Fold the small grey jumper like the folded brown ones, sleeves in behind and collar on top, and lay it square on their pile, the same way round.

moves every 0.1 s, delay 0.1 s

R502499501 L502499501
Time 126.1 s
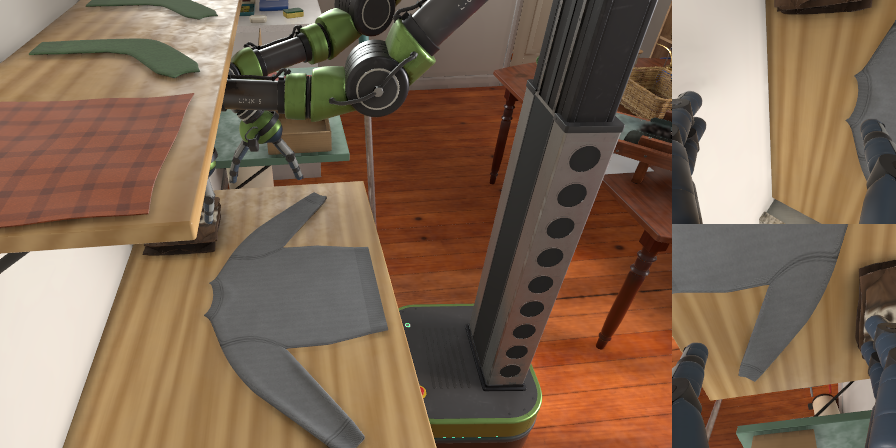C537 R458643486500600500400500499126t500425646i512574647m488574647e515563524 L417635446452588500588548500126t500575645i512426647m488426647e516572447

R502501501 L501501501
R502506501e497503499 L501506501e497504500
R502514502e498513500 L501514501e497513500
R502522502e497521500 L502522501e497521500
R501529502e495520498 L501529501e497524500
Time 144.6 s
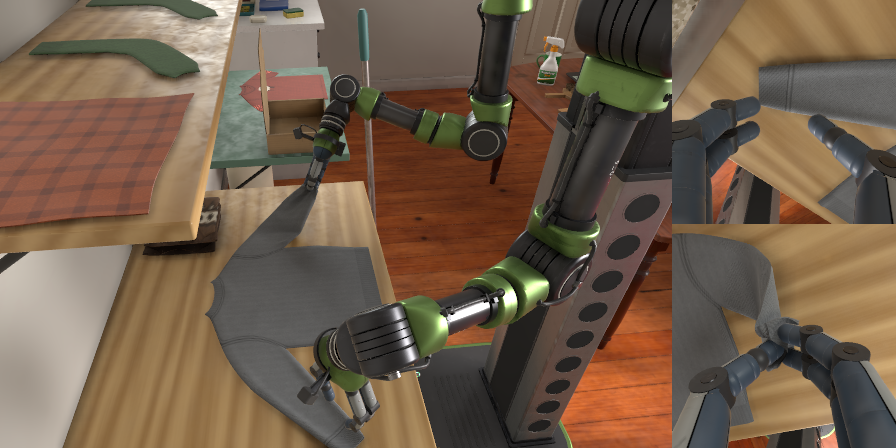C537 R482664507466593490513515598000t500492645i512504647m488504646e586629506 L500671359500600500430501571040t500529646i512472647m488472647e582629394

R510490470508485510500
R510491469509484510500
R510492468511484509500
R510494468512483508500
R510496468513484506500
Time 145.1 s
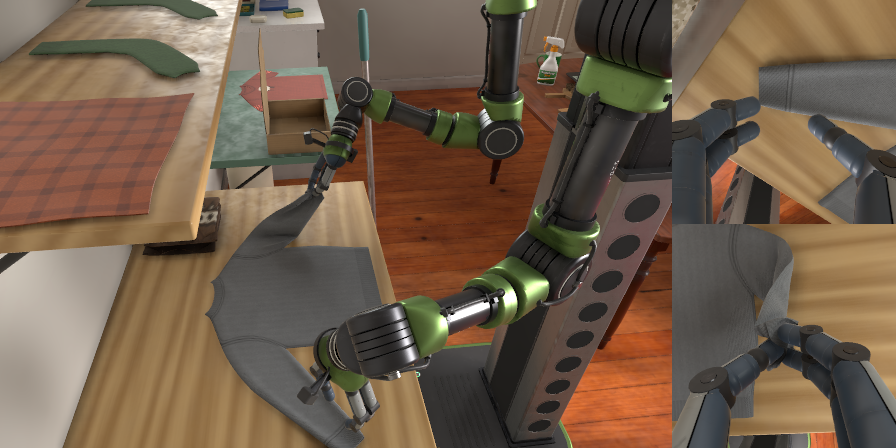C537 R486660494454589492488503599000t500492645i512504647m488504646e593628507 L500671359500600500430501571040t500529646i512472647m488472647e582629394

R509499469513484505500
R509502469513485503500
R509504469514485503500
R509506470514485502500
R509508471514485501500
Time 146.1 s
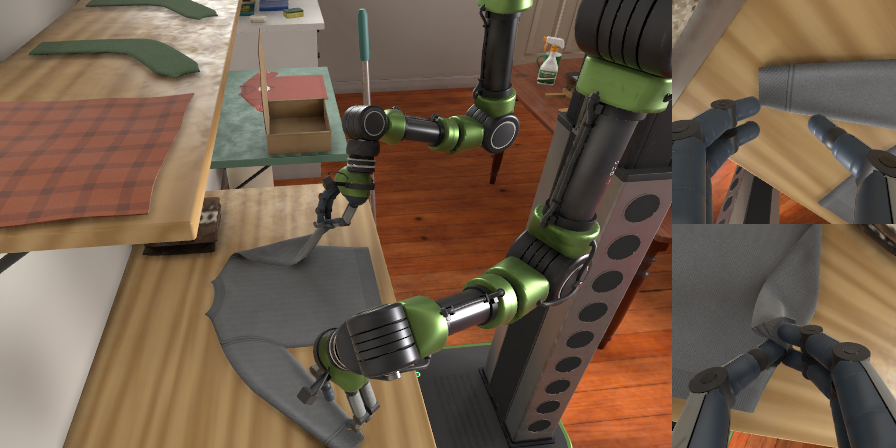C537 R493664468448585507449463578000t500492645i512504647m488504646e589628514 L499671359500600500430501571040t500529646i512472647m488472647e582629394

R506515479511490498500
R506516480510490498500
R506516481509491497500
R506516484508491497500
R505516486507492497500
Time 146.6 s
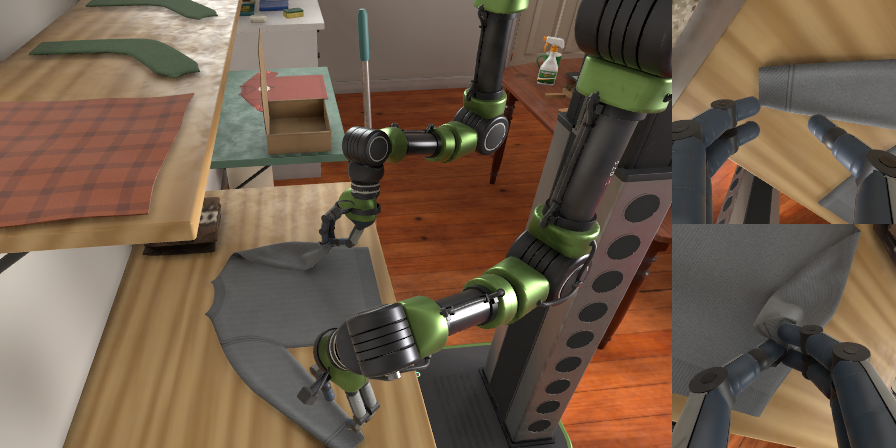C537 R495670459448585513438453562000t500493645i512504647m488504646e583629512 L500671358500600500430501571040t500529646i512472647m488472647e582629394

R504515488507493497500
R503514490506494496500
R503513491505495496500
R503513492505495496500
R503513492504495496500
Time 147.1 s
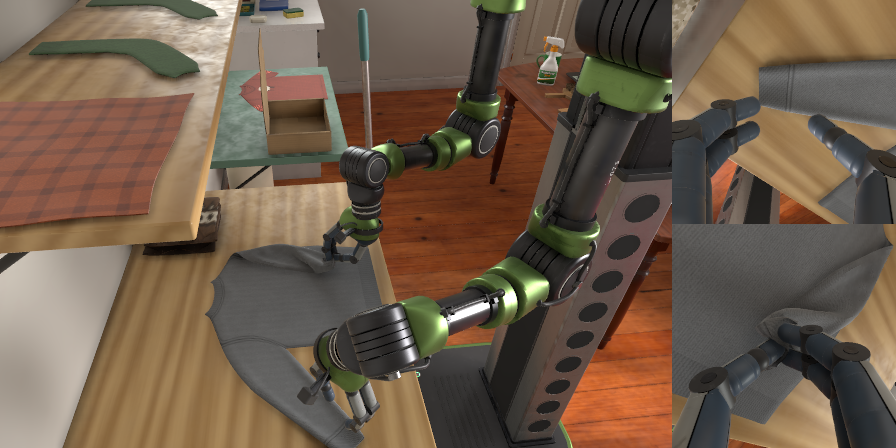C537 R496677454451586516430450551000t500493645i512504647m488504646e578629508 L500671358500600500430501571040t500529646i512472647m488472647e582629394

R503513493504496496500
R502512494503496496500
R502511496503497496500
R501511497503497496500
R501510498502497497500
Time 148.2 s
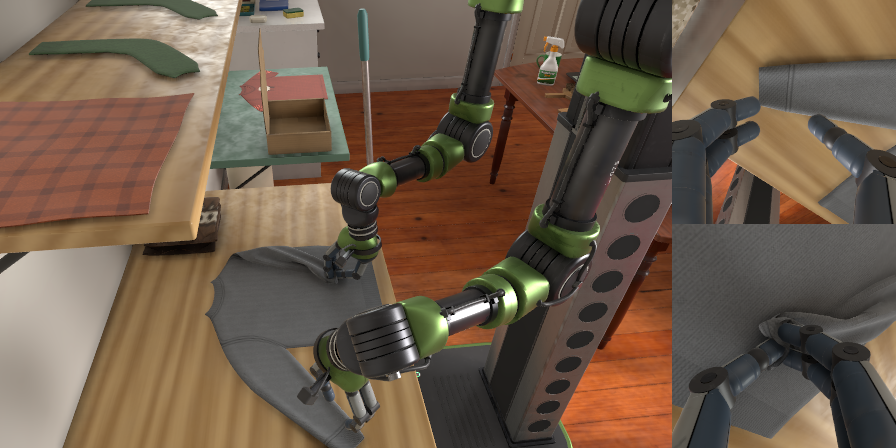C537 R497685450457588519421453541000t500493645i512504647m488504646e572629504 L500671358500600500430501571040t500529646i512472647m488472647e582629394

R504499496499500498500
R505499495499500498500
R505499494499500498500
R505499494498500498500
R504499495
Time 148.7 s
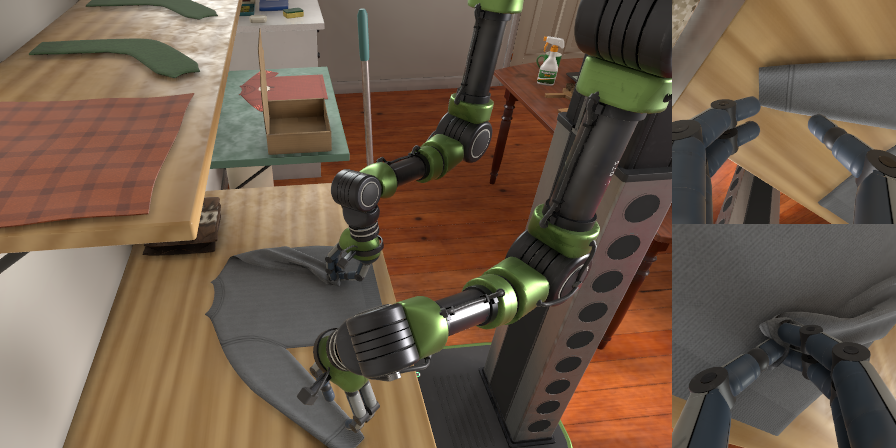C537 R499685448460590518420456541000t500493645i512504647m488504646e572629503 L500671358500600500430501571040t500529646i512472647m488472647e582629394

R504500496
R503500498499500499500
hold
R501499500
hold
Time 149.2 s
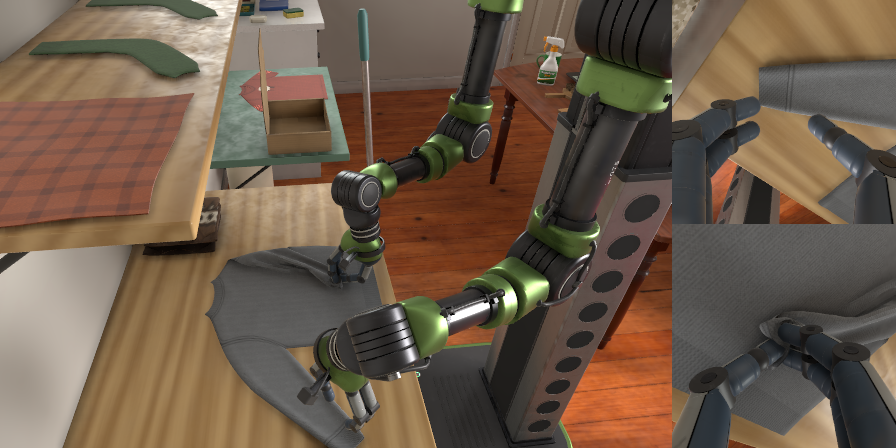C537 R500685447461591517420458542000t500493645i512504647m488504646e572629503 L500671358500600500430501571040t500529646i512472647m488472647e582629394

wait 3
Rt500528482i500477487m500478488
Rt500515490i500490493m500491494
R502499500t500492499i500512499m500512500
R502498500t500479501i500522500m500524501
Rt500476501i500525500m500526501
R502497500t500482501i500518501m500519501
R502497500t500493500i500508500m500507500
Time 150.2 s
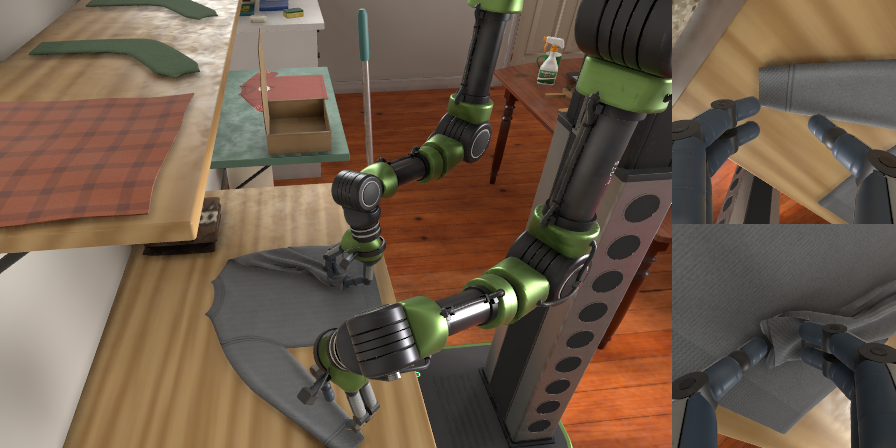C537 R500685446461591517420458542034t500474645i512524646m488525646e571629503 L500671358500600500430501571040t500529646i512472647m488472647e582629394

R502496500t500499500
R502496500
R502496500t500501500
R502495500
R502494500499500501500
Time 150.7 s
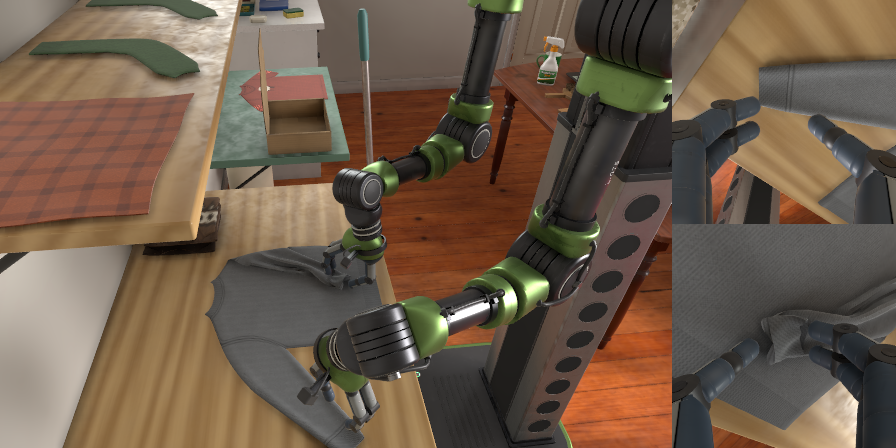C537 R501683446461591517420458542041t500470645i512528646m488528646e572629503 L500671358500600500430501571040t500529646i512472647m488472647e582629394

R503493501
R503491501498501501500
R503489501498501500500
R502488500497502500500
R501488501496502500500
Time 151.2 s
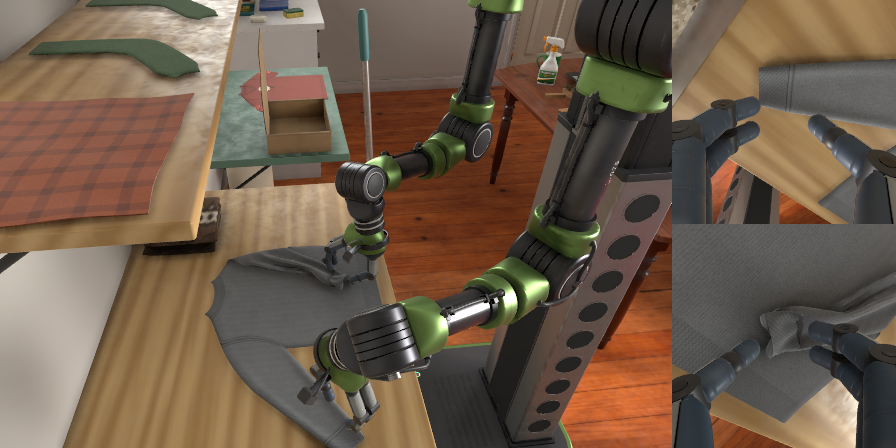C537 R502680446461591515420458543040t500471645i512528646m488528646e573629504 L500671358500600500430501571040t500529646i512472647m488472647e582629394

R499488502495503500500
R496486506494505500500
R491485510493508500500
R485484515491510500500
R480484518489512500500
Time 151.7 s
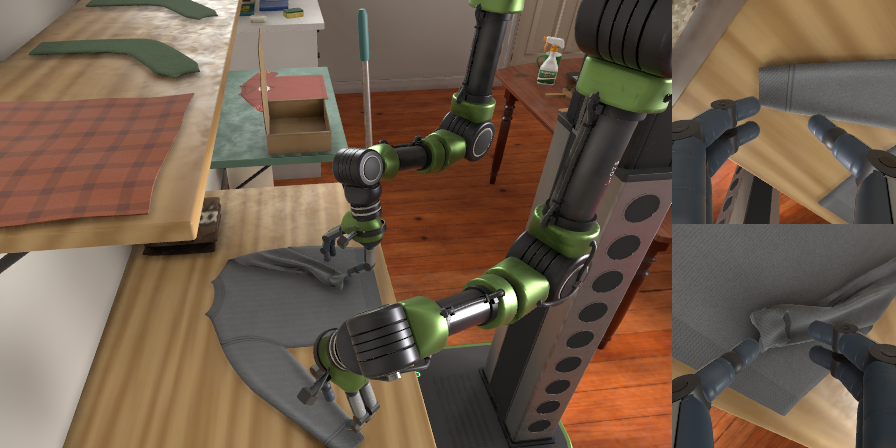C537 R500674448462592510424462552040t500471645i512528646m488528646e574629505 L500671358500600500430500571040t500529646i512472647m488472647e582629394

R476485521488514499500
R474487521488515499500
R473490521490515498500
R474494519491515498500
R473497517492514498500
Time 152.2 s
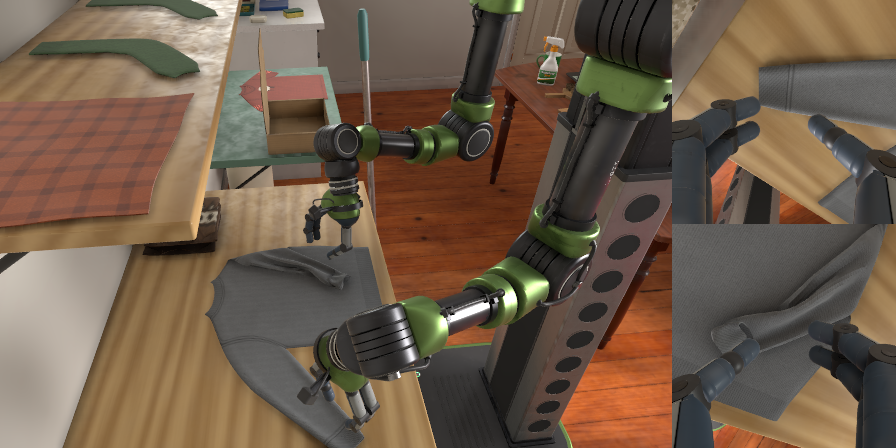C537 R489669456465594502436474572040t500471645i512528646m488528646e573629506 L500671358500600500430500571040t500529646i512472647m488472647e582629394

R473499516493514498500
R472499516494514497500
R471499515494514496500
R470500515495514495500
R468501514495514495500
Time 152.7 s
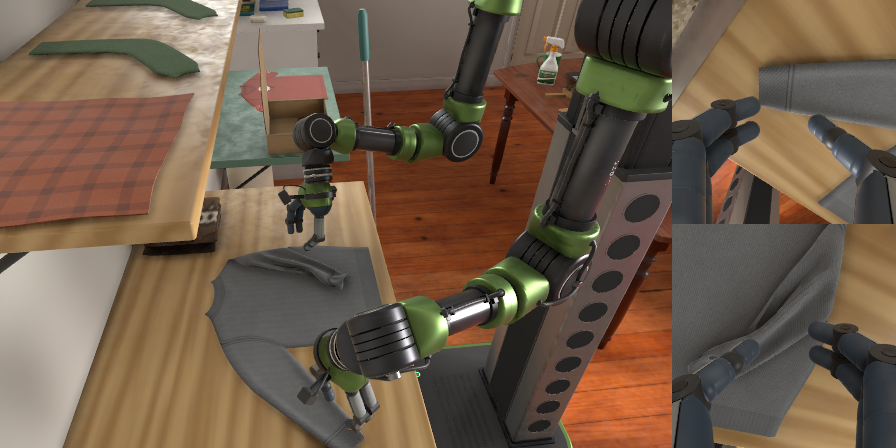C537 R477669462470595499452485586040t500471645i512528646m488528646e567629505 L500671358500600500430500571040t500529646i512472647m488472647e582629394

R467501514496514494500
R467502514496514494500
R466502513496513494500
R466503513497513494500
R465503512497513494500
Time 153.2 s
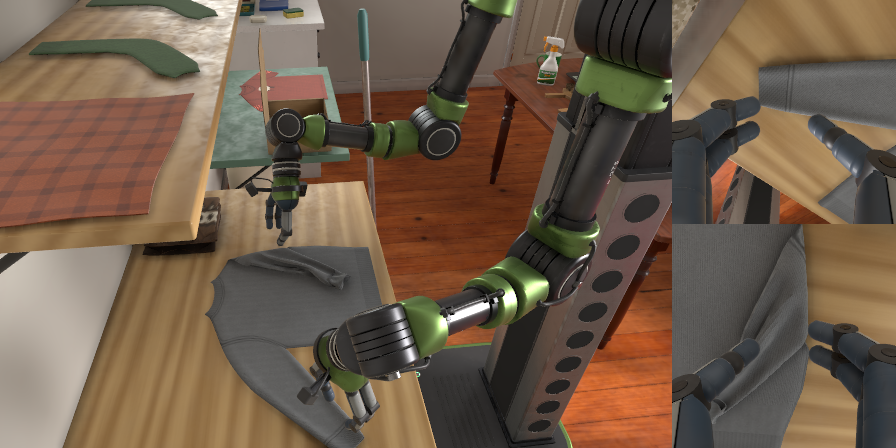C537 R463670468479598499469495595040t500471645i512528646m488528646e554626503 L499671358500600500430501571040t500529646i512472647m488472647e582629394

R465504512498513494500
R466505512498513493500
R468505511499513494500
R478503507499509496500
R489501504
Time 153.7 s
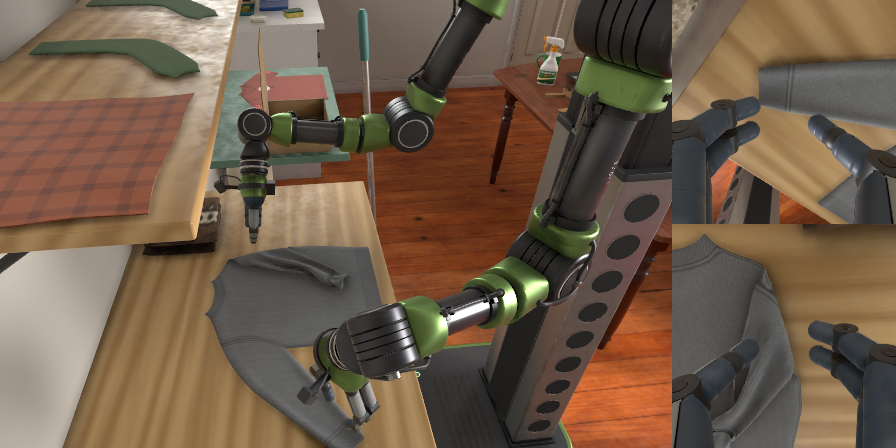C537 R448672473489599499488500599040t500471645i512528646m488528646e539621503 L499671359500600500430501571040t500529646i512472647m488472647e582629394

hold
hold
hold
L501503500t500495500i500504500m500504500
L501507499i500505500m500505500
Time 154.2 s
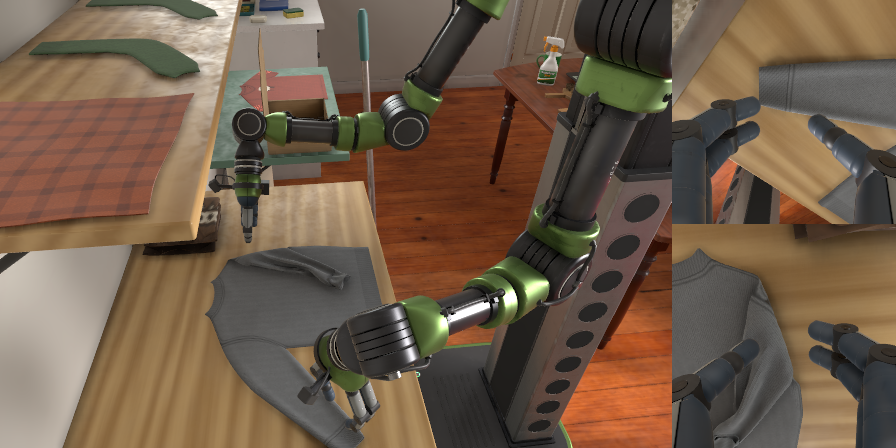C537 R446672473489599499490500600040t500471645i512528646m488528646e536620503 L500671359500600500430501571040t500529646i512472647m488472647e582629394

L502512498t500494500i500505500m500505500
L503514498t500499500i500501500m500501500
L503516497t500493498i500505499m500505499
L503518497t500498500i500503500m500503500
L503519497500499501500t500494498i500505499m500505499
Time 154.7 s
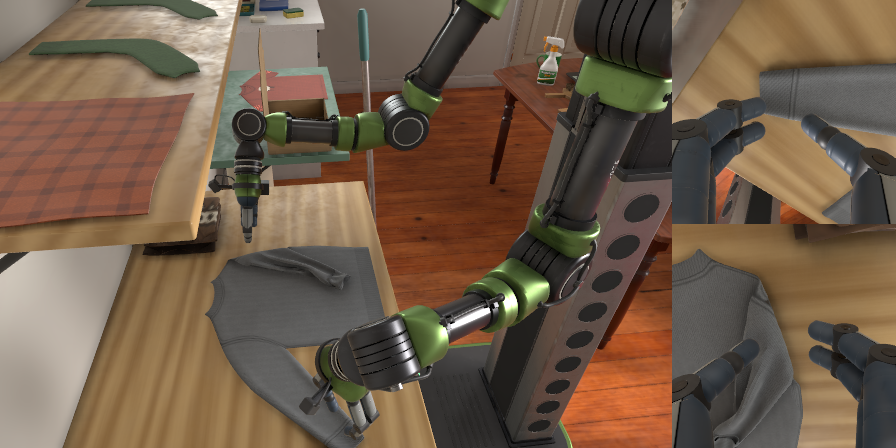C537 R446672473489599499490500599040t500471645i512528646m488528646e536620503 L500677357501600500430501571027t500522645i512478646m488478646e583629394

L503519497t500501500i500499500m500499500
L502518497t500501500i500499500m500499500
L502517497500500500500t500502501i500499500m500499500
L502514498
L502512498
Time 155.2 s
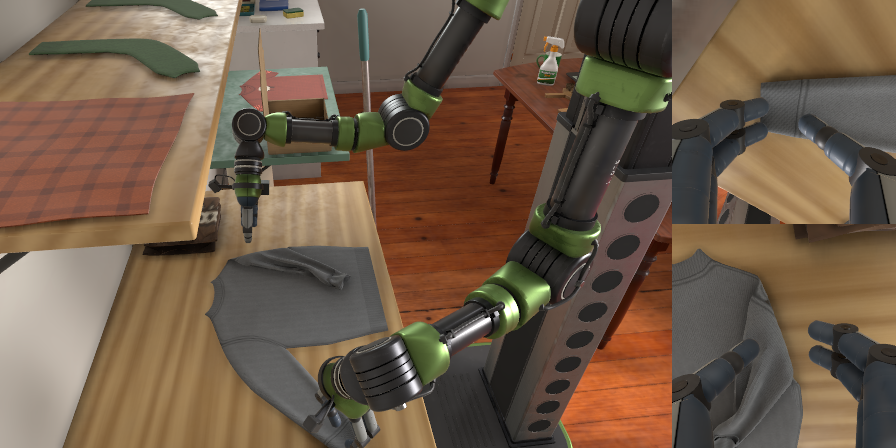C537 R446672473489599499490500599040t500471645i512528646m488528646e536620503 L501685356500600500429500571025t500521645i512479646m488479646e583629394

L502507499
hold
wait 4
L501499501
L502498501
hold
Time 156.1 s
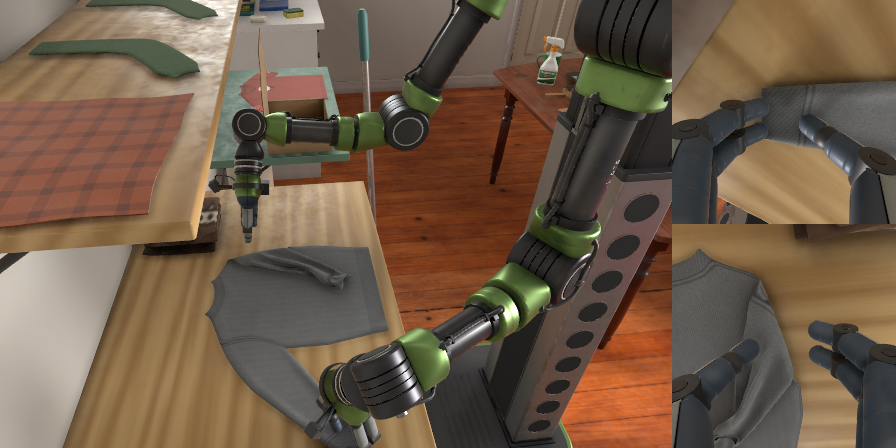C537 R446672473489599499490500599040t500471645i512528646m488528646e536620503 L501687355500600500429500571025t500521645i512479646m488479646e583629394

hold
hold
hold
L500501500
L500503500
L501504500
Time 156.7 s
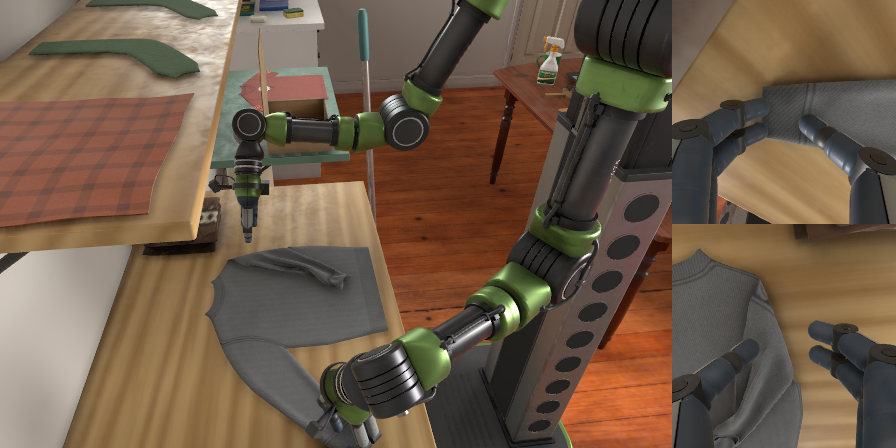C537 R446672473489599499490500599040t500471645i512528646m488528646e536620503 L501687356500600500429500571025t500521645i512479646m488479646e583629394

L501503501
L501503501
L501504501
L501505501i500500501m500500501
hold
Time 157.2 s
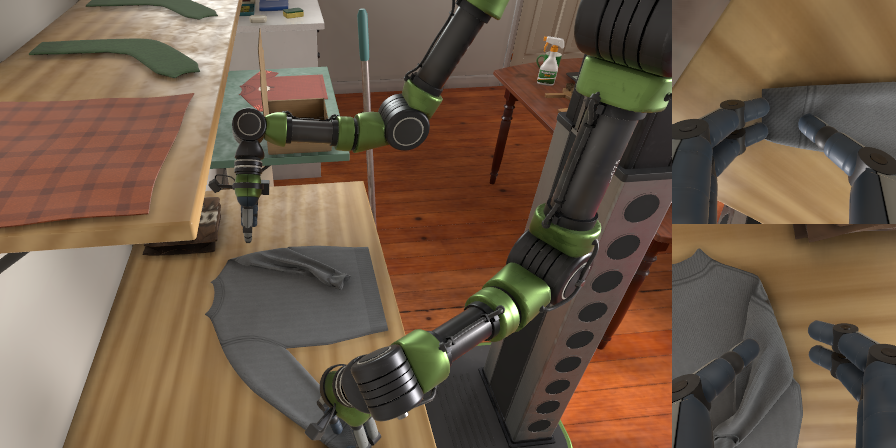C537 R446672473489599499490500599040t500471645i512528646m488528646e536620503 L501689356500600500429500571024t500521645i512480646m488479646e583629394

hold
L501505500501500500500
Lt500501501
hold
hold
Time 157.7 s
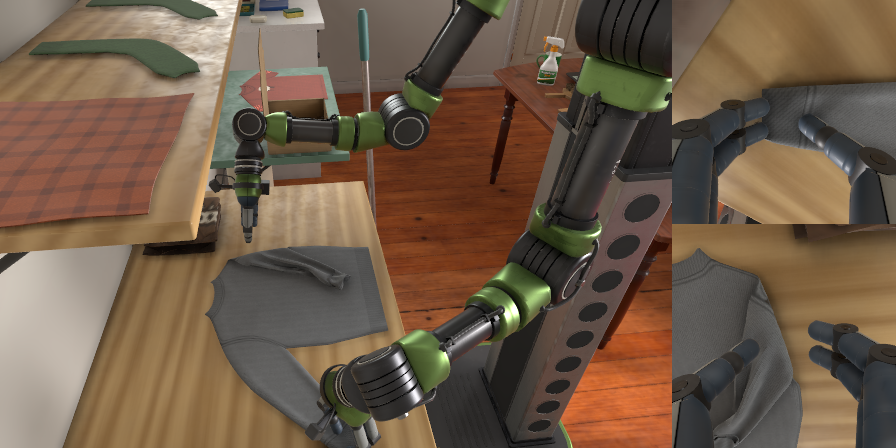C537 R446672473489599499490500599040t500471645i512528646m488528646e536619503 L501688355500600500429500571024t500521646i512480646m488480646e583629394

L501505501t500495500i500504500m500505500
L500504502
L499503503t500495500i500504500
L499503503t500495500i500504500m500504500
L499503503t500495500i500504501m500504501
L499503503t500495500
L499503503t500495500i500504500m500504500
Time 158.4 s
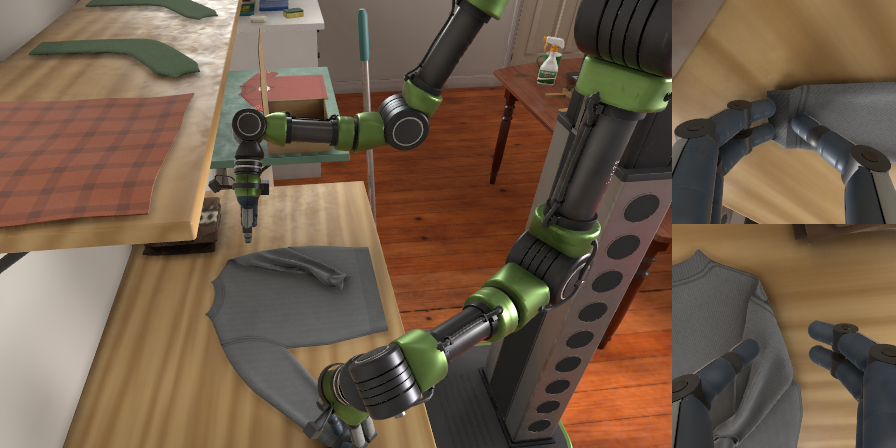C537 R446672473489599499490500599040t500471645i512528646m488528646e536620503 L500688356500600500429500571012t500515645i512485646m488486646e583629394

L499503504t500495500i500505500m500505500
L499503503t500495500m500505500
Lt500495500i500504500
Lt500495500i500504500m500504500
Lt500495500i500504500m500504500
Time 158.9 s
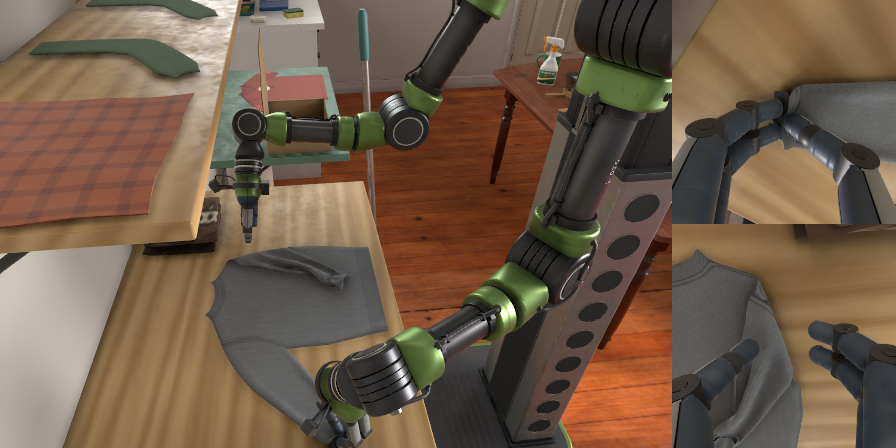C537 R446672473489599499490500599040t500471645i512528646m488528646e536620503 L499688357500600500429500571000t500508645i512491646m488491646e583629394

Lt500499500i500504500m500505500
Li500505500m500505500
Li500505500m500501500
Li500506499
Lt500499499i500506499
Lt500487494i500509496m500510496
Lt500476487i500517491m500519491
Lt500469479i500524486m500525486
hold
Lt500470480
L501501501
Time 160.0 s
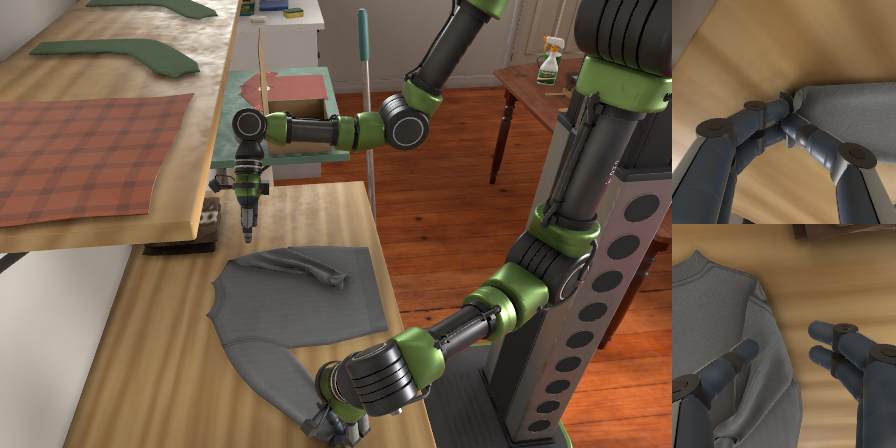C537 R446672473489599499490500599040t500471645i512528646m488528646e536620503 L499688357500600500429500571000t500506645i512495646m488495646e583629394

L501495502501501501500
L501489503502502503500
L501483503502503505500
L501480504502504506500
L501479505502505506500
L501479507502506506500
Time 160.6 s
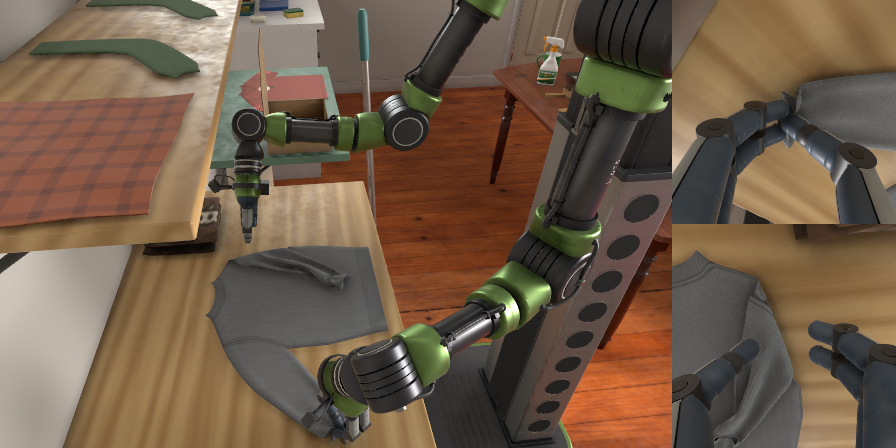C537 R446672473489599499490500599040t500471645i512528646m488528646e536620503 L499684358495600502431495573000t500506645i512495646m488495646e584629395

L500479508501506506500
L500479509501506506500
L500479510500507507500
L501479511500507507500
L502479513499508508500
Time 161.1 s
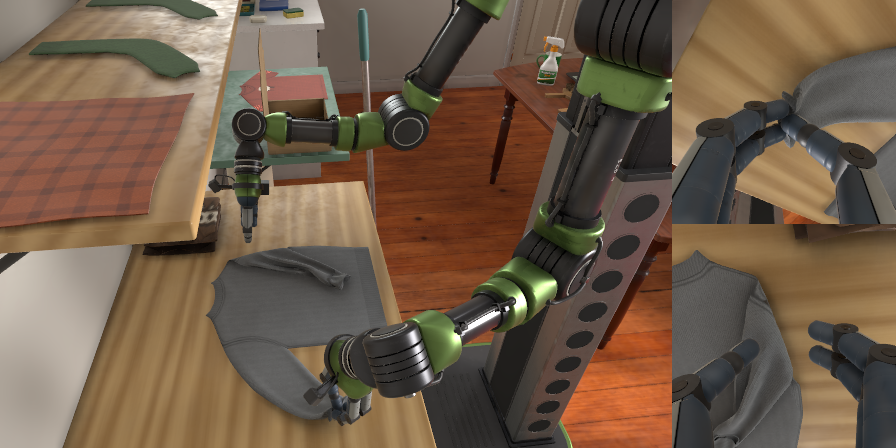C537 R446672473489599499490500599040t500471645i512528646m488528646e536620503 L499675361486599505439488578000t500506645i512496646m488495646e586629397

L502478515498509508500
L502478519497510509500
L502478522496511510500
L503478524496512510500
L504479527495513510500
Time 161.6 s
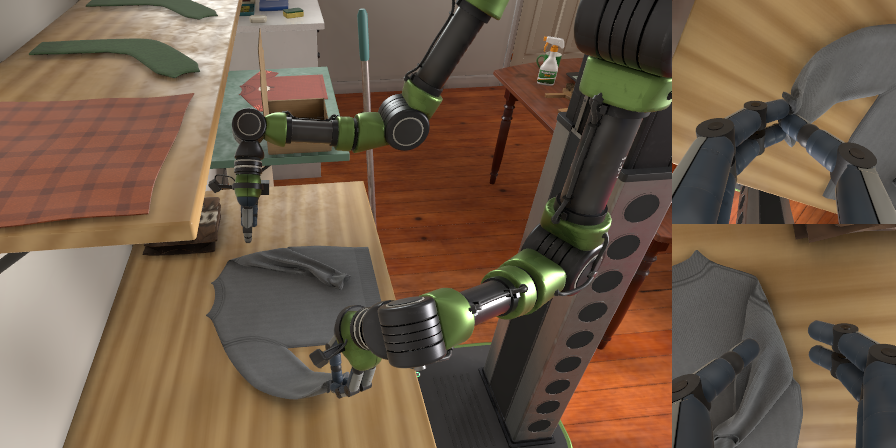C537 R446672473489599499490500599040t500471645i512528646m488528646e536620503 L499666368475597504452484586000t500506645i512496646m488495646e591629400

L504481528495513509500
L504483530494514509500
L504484531493514509500
L504485534492515509500
L504487536490515509500
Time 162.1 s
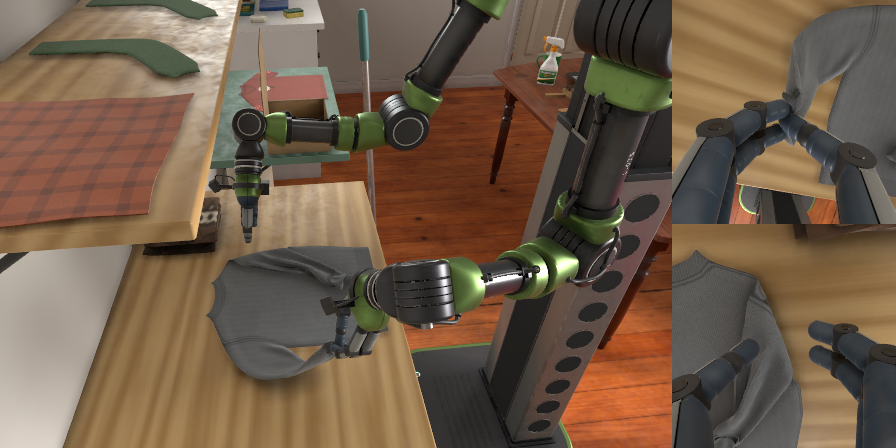C537 R446672473489599499490500599040t500471645i512528646m488528646e536620503 L500658380462592502472486595000t500506645i512496646m488495646e599629404

L504488538489516508500
L505489539488517507500
L505491540487517505500
L504494539487516503500
L504498538486516501500
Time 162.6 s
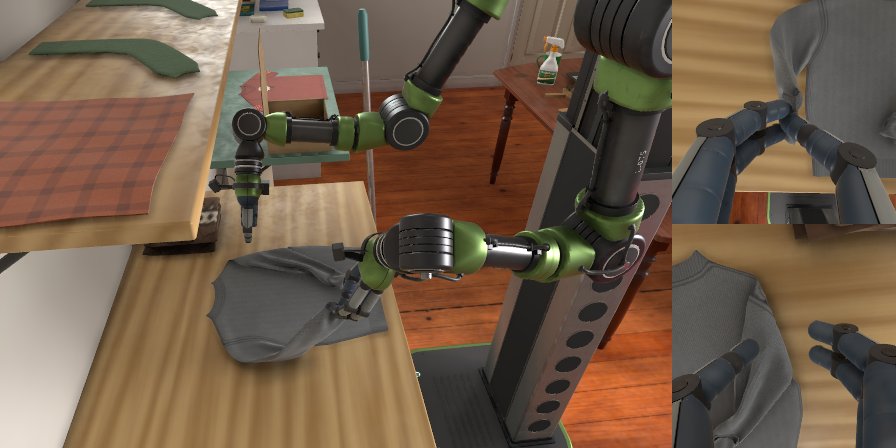C537 R446672473489599499490500599040t500471645i512528646m488528646e536620503 L501653396452588497496501600000t500506645i512496646m488495646e608627405

L504502536486515499500
L504505536486515498500
L504509535486515498500
L504511534486515498500
L504513532486514497500
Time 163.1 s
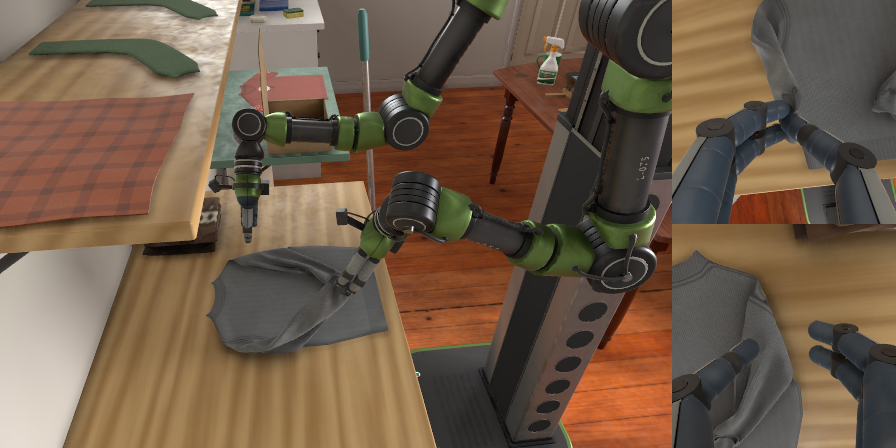C537 R446672473489599499490500599040t500471645i512528646m488528646e536620503 L502654411451587489518522596000t500506645i512496646m488495646e609627398

L504514531487513497500
R501499500 L504515528488512497500
L504516526489512496500
L504518524490511496500
L504519523491511495500
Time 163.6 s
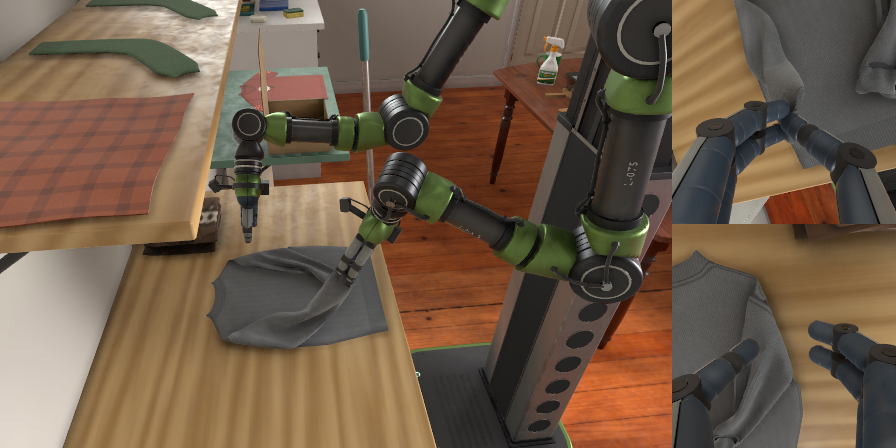C537 R446672473489599499490500599040t500471645i512528646m488528646e536620503 L504660424452586481537539584000t500506645i512496646m488496646e603628394

L504521521492510495500
L503521520493509494500
L504521518494509494500
L504520516494508495500
L504518514495507495500
